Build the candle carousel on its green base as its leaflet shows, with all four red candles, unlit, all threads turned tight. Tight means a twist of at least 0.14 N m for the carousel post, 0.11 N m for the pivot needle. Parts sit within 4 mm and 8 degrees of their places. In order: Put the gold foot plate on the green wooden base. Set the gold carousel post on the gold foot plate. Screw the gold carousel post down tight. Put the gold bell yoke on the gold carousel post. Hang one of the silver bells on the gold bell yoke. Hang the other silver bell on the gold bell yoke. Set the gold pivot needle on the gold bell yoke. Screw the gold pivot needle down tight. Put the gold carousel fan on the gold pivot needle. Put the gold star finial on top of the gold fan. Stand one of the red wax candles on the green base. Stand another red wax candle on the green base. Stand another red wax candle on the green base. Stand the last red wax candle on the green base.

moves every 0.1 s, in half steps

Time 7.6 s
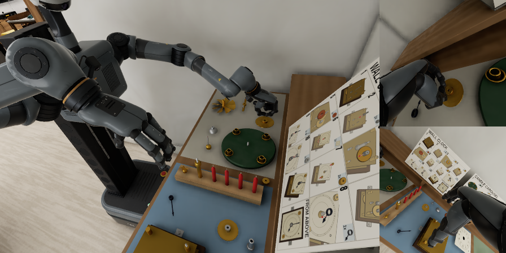C541 R463573320501600500596500471096t517487622i529606624m506607625r482607621e351545316 L560647423500600500400500493000t517461607i524450609m506456571r487460563e472594487

Lr500499498
Lt500500499i500499500r500499500
L499498502500504500500t500507501i501490501m500500502r500500502
L498498504t500515501i501485501m500500505r500501504
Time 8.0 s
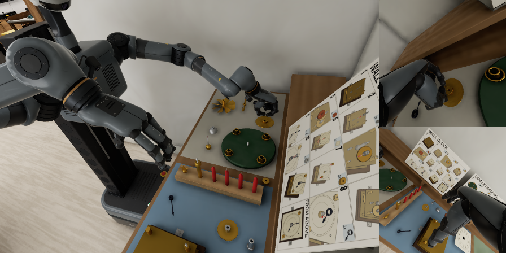C541 R463573320501600500596500471096t517487622i529606624m506607625r482607621e351545316 L560647423500600500400500495000t517465607i525444609m506456571r487459563e472594488

Lt500516500i502481500m500500505r500501504
hold
hold
Lt500502500
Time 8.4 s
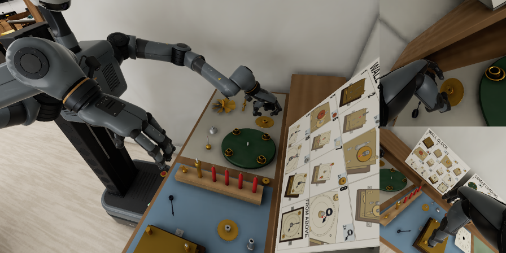C541 R463573320501600500596500471096t517487622i529606624m506607625r482607621e351545316 L560647423500600500400500495020t517479607i526428609m506456575r487460567e472594488

hold
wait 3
L500524500
L500546500
L497544501
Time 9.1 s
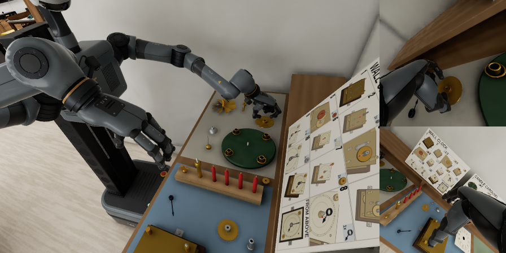C541 R463573320501600500596499471096t517487622i529606624m506607625r482607621e351545316 L560652423500600500400500495020t517479607i526428609m506456575r487460567e471596487

L500528500
L500514500
hold
hold
